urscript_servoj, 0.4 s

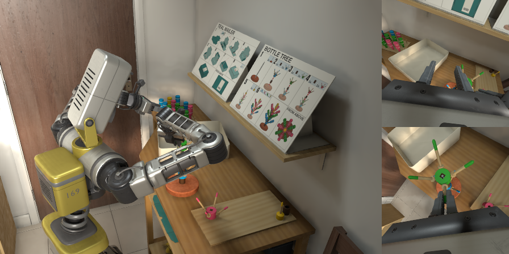R joints 111 29 -95 117 -99 71 65, 432 -10 276, 46 24 -85, 47 -88 0, 7. L joints 100 52 -74 136 -130 86 74, 461 142 377, 88 -12 -46, -13 -99 0, 46. Torso joints 395. Base. Camera -378 -1009 1047, 58 66 -47, 75 -66 1
servoj([1.9413, 0.4992, -1.6537, 2.0439, -1.7315, 1.2476, 1.1297]) # right
rq_move(239) # right
servoj([1.7392, 0.9102, -1.2898, 2.3710, -2.2616, 1.5017, 1.2982]) # left
rq_move(147) # left
set_torso([0.395])
set_base([0.000, 0.000, 0.0000])

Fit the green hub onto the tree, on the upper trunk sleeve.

servoj([1.8237, 0.4950, -1.7428, 2.0896, -1.9201, 1.1878, 1.2153]) # right
rq_move(255) # right
